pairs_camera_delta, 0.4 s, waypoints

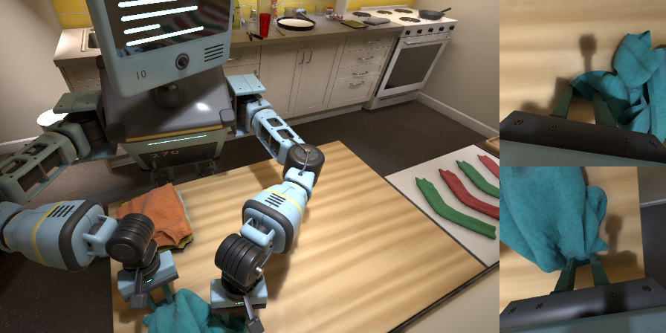R -207 315 578, 9 86 50, -88 30 -36, 27. L -29 342 558, -6 84 53, -99 2 -14, 37. Base. Camera 648, 4 -73 -68

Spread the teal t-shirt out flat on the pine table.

R: position x=+0 y=+2 z=+1 rotation rx=-0.8 ry=+0.1 rz=+0.0 grip=-4 | L: position x=+1 y=+2 z=+2 rotation rx=+0.2 ry=+0.2 rz=-0.4 grip=-5 | base forward=-1 left=+0 turn_left=+0.0
